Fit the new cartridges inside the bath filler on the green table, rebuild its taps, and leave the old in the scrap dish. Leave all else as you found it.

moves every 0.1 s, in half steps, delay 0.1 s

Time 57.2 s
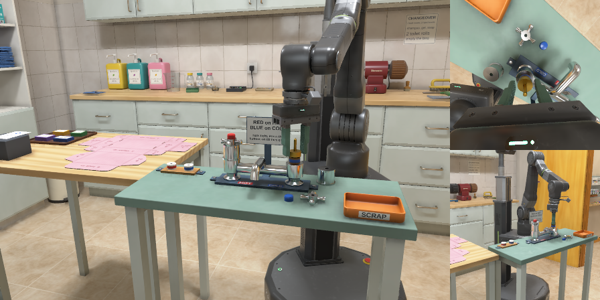C516 R542565470500600500401500485041e593460533

R500498500500616500500
R500500500500616500500
R501500502500616500500
R503498501500616500500
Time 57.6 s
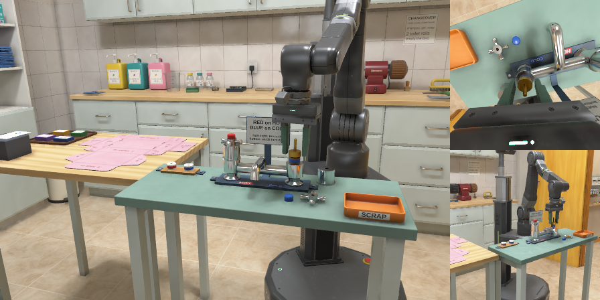C516 R542565470500600500424500565041e593460532

R503498501500616500500
R503500501500616500500
R501500502500616500500
R500498500500618500500
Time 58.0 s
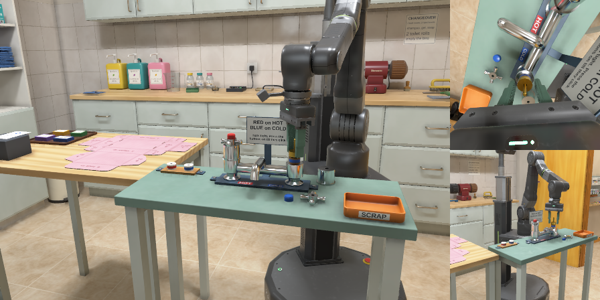C516 R542565470500600500498500600041e593460532

R500498500500618500500
R503500501500608500478
R503500501500568500500
R501498502500526500500
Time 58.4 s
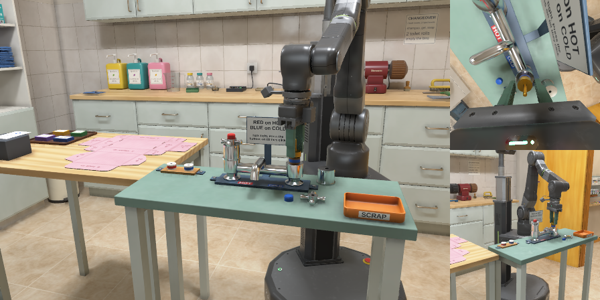C516 R542565470500600501565500576041e593460532

R501498502
hold
hold
R503500501498492501500
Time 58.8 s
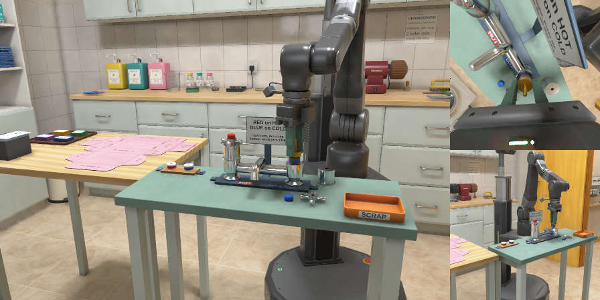C516 R542565470500600501566500575031e593460532

R503500501498452501500
R503500501500410500500
R503498501500388500500
R503498501500382500500
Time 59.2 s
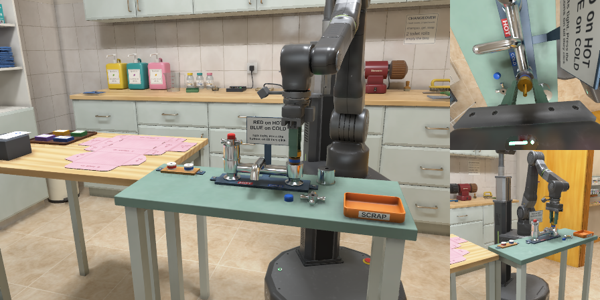C516 R542565470500600500518500598031e593460532

R503498501500382500500
R503498501500384500500
R503500501500384500500
R503500501500384500500
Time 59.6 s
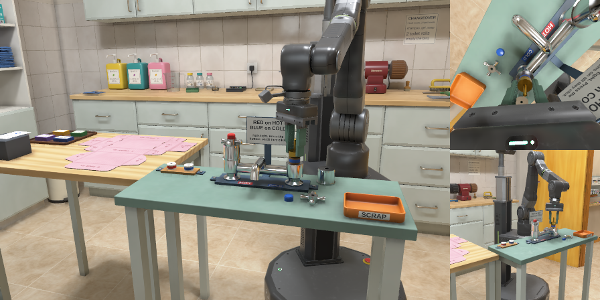C516 R542565470500600500437500578031e593460532

R503500501500384500500
R503500501500382500500
R503500501500382500500
R503500501499384498500
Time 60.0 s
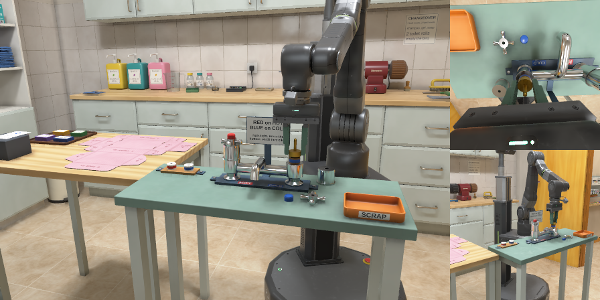C516 R542565470500600500401500514031e593460532

R503500501499384498500
R503498501500384500500
R501498502500384500500
R501498502500384500500
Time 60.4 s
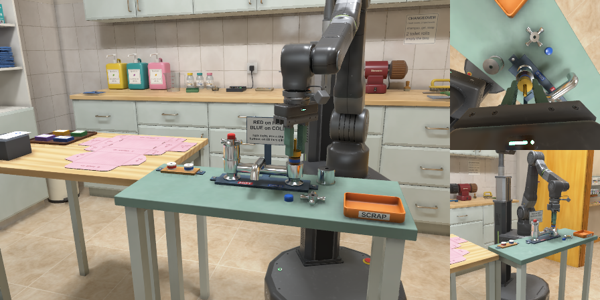C516 R542565470500600500424500435031e593460532

R501498502500382500500
R501498502500382500500
R501498502500384500500
R501498502500384500500
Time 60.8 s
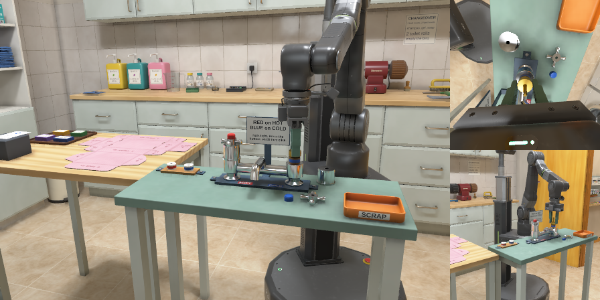C516 R542564470500600500511500401031e593460532

R501498502500384500500
R501498502500390500510
R503498501500430500500
R503498501500474500500
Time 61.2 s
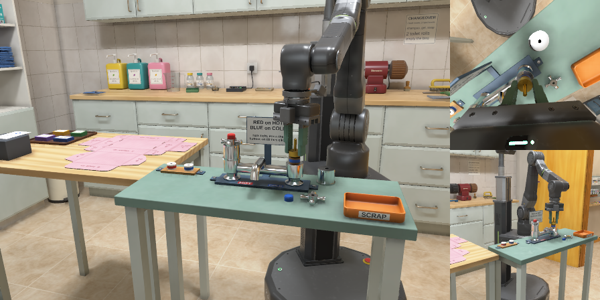C516 R542564470500600500572500430031e593460532

hold
hold
hold
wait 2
R500500500500546500500
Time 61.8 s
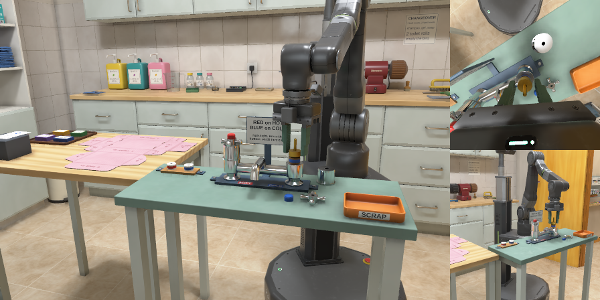C516 R542564470500600500575500434041e593460533

R500500500500594500500
R501500502500614500500
R503498501500614500500
R503498501500614500500
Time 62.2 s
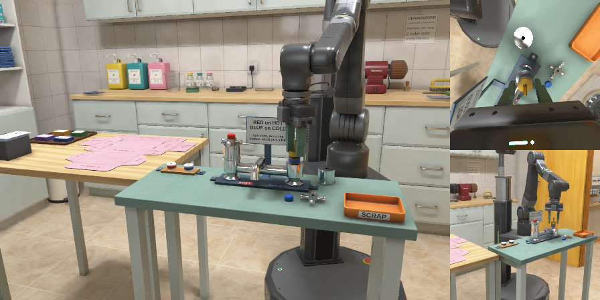C516 R542564470500600500509500400041e593460532

R501500502500616500500
R501500502500616500500
R500498500500614500500
R502498499500614500500
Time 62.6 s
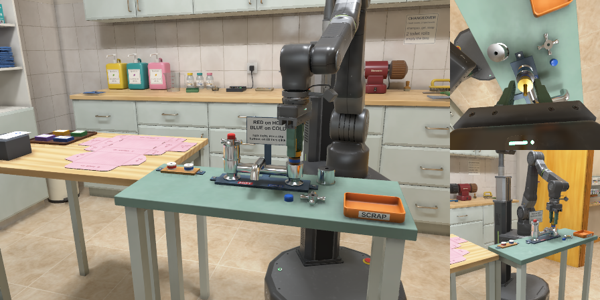C516 R542564470500600499432500427041e593460533

R503500501502616499500
R503500501502616499500
R501498502500614500500
R501498502500614500500
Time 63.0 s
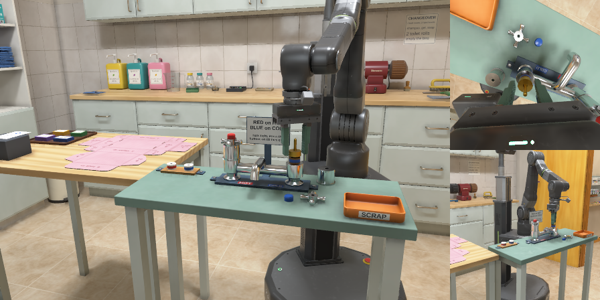C516 R542564470500600500400500503041e593460532

R501500502500616500500
R502500499500616500500
R503498501500614500500
R501498502500614500500
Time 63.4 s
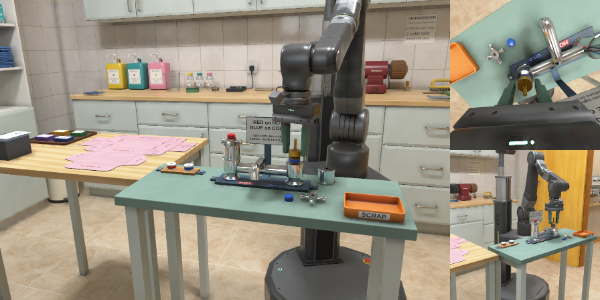C516 R542565470500600500428500570041e593460532

R501500502500616500500
R502500499500616500500
R502498499500614500500
R501498502500614500500
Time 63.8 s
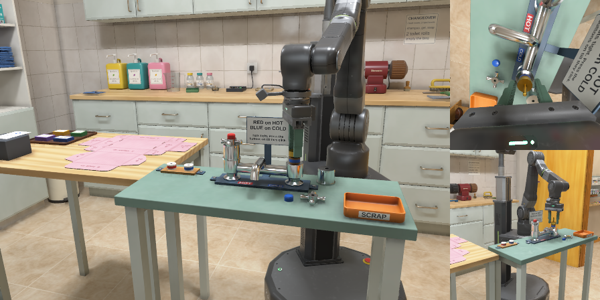C516 R542564470500600500515500599041e593460532

R501500502500616500500
R503500501500616500500
R503498501500614500500
R501496502500614500500
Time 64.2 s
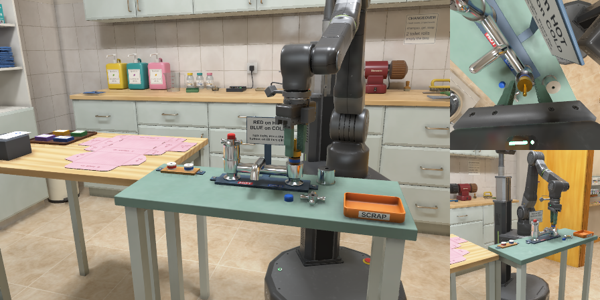C516 R542564470500600500584500554041e593460532

R501496502500608500478
R502500499500568500500
R502502499500526500500
hold
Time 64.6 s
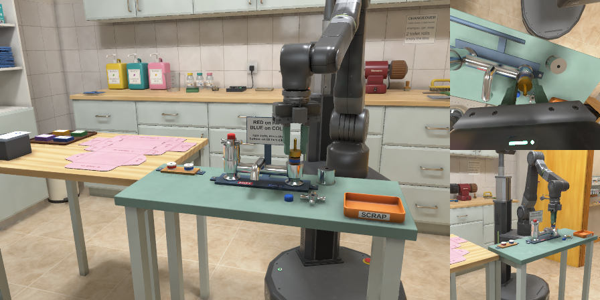C516 R542564470500600500600500506031e593460532

hold
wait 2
R503500501500452500500
R503500501500404500500
R503500501500384500500
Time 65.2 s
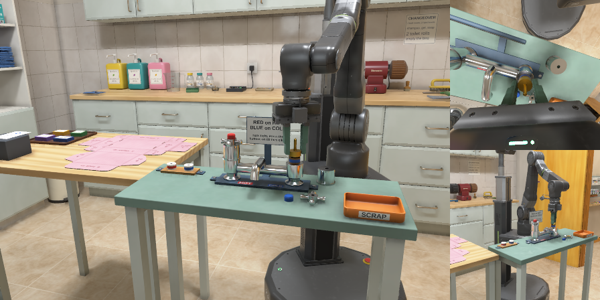C516 R542564470500600500596500528031e593460532

R503500501500384500500
R503500501500386500500
R503500501500386500500
R503500501500384500500
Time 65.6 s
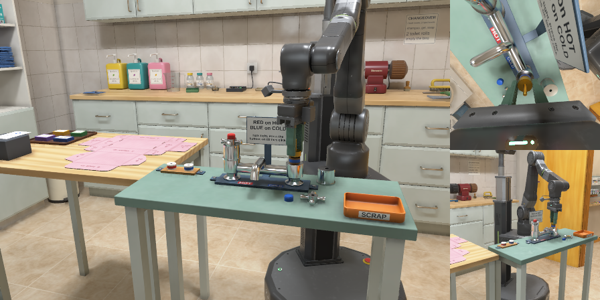C516 R542564470500600500543500590031e593460532

R503500501500384500500
R503500501500386500500
R503498501500386500500
R503498501500384500500
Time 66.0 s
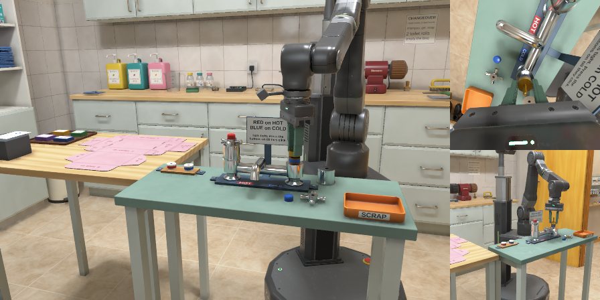C516 R542564470500600500471500596031e593460532

R503498501499384498500
R503498501499384498500
R503498501500386500500
R503498501500386500500
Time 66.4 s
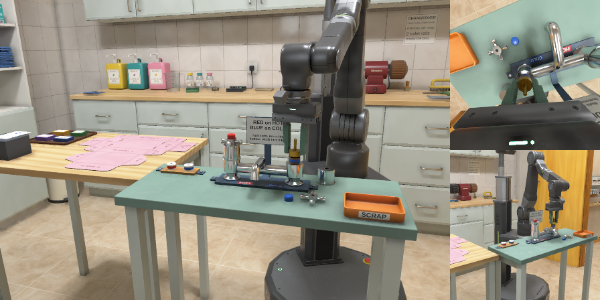C516 R542564470500600500405500531031e593460533

R503498501500384500500
R503498501500384500500
R503498501499386498500
R503498501499386498500
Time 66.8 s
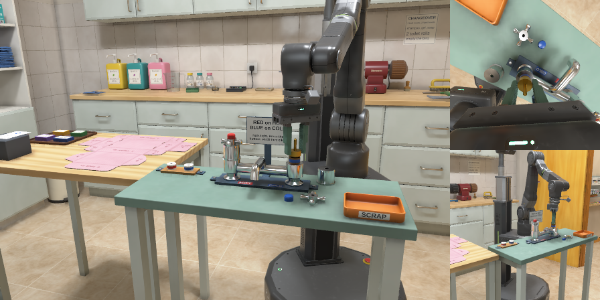C516 R542564470500600500414500450030e593460533

R503498501500384500500
R501498502500384500500
R501496502500384500500
R501496502500386500500
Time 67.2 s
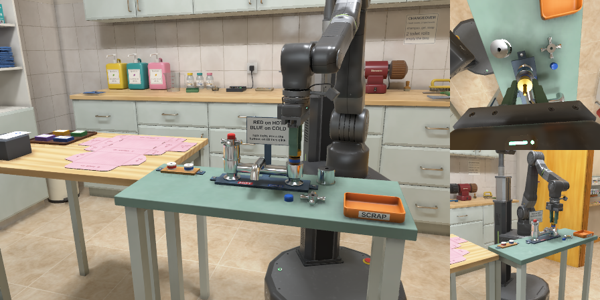C516 R542564470500600500480500402030e593460533

R503496501500386500500
R503496501500384500500
R503496501500392500500
R501494502500432500500
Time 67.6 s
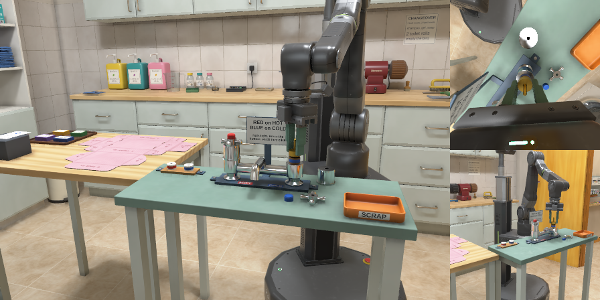C516 R542564470500600500560500420030e593460533

R501492502500474500500
hold
hold
hold
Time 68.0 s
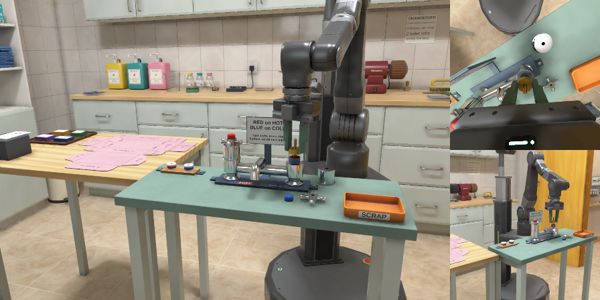C516 R542563470500600500575500434030e593460533

R502482499500550500500
R502462499500598500500
R501442502500618500500
R500436500500618500500
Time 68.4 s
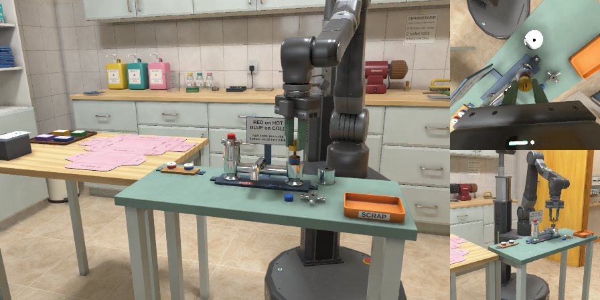C516 R542558470500600500538500408030e595459536

R499454490500618500500
R493484475500618500500
R484516455500620500500
R478542438500620500500
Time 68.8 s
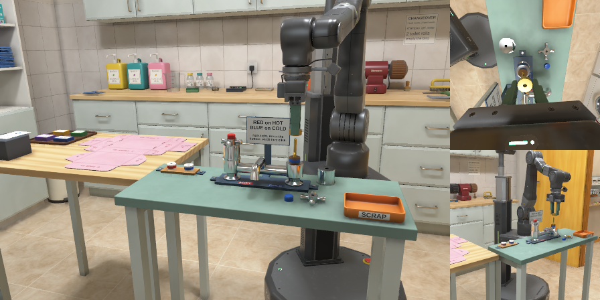C516 R541550466500600500454500411030e593460533

R476560428500620500500
R476566426500620500500
R475568428500618500500
R476572432500618500500
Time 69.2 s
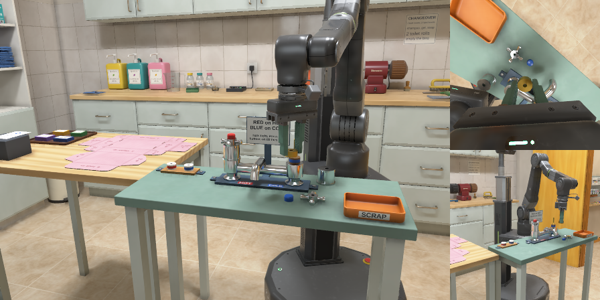C516 R536561453500600500405500469030e587465520

R480570439499620503500
R484566450499620503500
R491556467498620501500
R493550481498612501500
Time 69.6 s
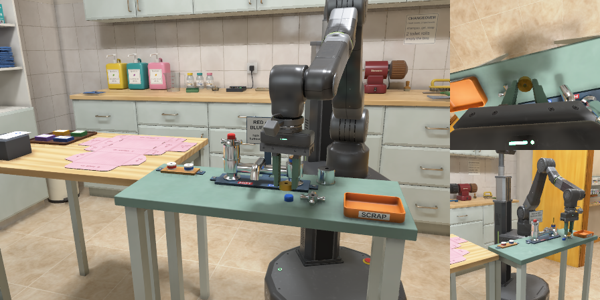C516 R531579439500600501421499562030e580475502

R497534492498570501500
R500522500500526500516
R501510504
hold
